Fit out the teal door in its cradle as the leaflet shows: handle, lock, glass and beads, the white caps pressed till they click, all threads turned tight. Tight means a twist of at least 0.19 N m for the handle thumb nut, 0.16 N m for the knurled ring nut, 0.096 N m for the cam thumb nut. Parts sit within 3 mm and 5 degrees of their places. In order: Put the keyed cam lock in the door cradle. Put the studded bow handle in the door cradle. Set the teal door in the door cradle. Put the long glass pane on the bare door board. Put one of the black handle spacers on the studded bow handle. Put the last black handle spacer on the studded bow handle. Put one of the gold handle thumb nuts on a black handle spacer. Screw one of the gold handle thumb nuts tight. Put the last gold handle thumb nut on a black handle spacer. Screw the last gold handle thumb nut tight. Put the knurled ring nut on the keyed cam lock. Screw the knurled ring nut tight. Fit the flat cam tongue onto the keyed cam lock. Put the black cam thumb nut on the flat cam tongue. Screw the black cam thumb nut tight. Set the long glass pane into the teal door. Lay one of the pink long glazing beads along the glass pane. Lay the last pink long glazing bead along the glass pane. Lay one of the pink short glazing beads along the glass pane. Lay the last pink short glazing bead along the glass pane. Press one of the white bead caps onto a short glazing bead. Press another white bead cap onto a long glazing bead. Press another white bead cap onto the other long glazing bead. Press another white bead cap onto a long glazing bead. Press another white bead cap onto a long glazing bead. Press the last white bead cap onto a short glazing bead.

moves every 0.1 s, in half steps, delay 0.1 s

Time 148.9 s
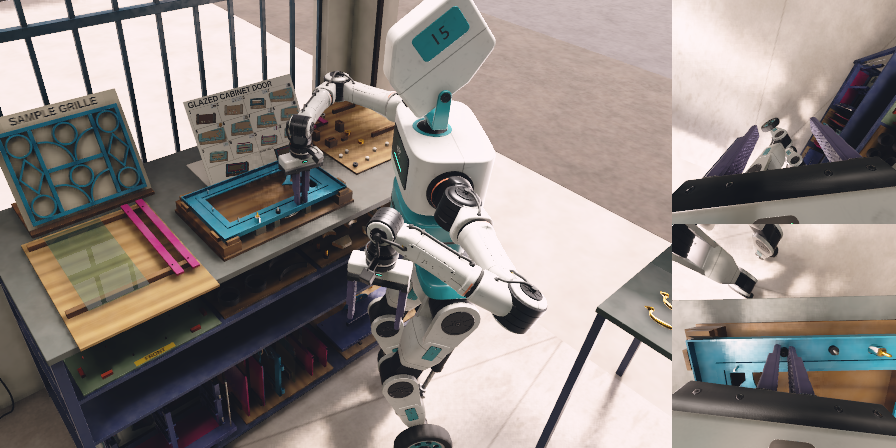C538 R479772617500600500414500449014e505705688 L528745469500600500403500526095e593703443

hold
hold
R500500500500500500511
R503484504500502500500
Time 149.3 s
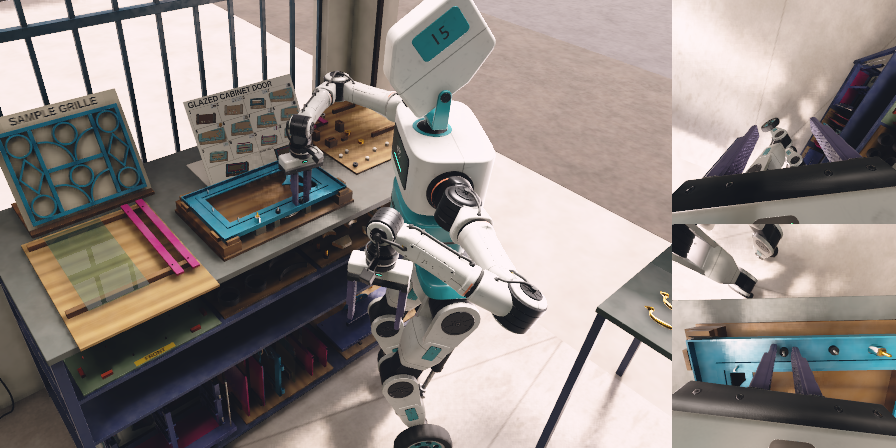C538 R479771617500600500414500449027e505705688 L528745469500600500403500526095e593703443

R504460511500508500500
R515444534500518500500
R526442560500526500500
R540460586500532500500
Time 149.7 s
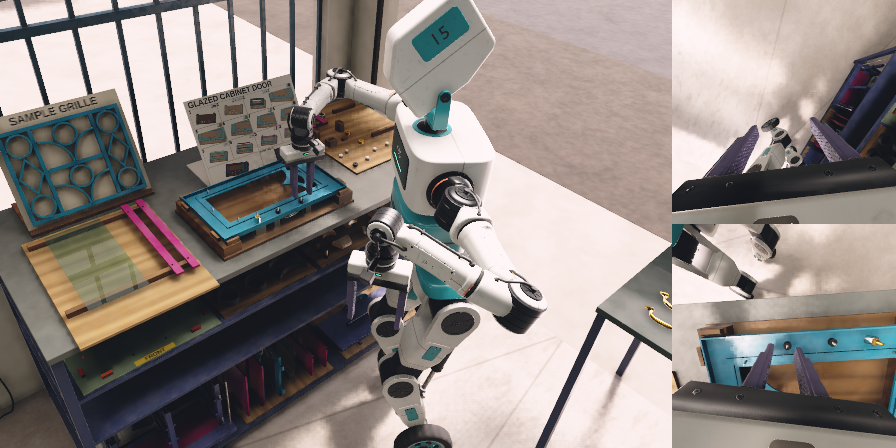C538 R480764621500600500411500455038e507702691 L528745469500600500403500526095e593703443

R547484603500536500500
R551498612500536498500
R551500614502534498500
R553502614502534498500
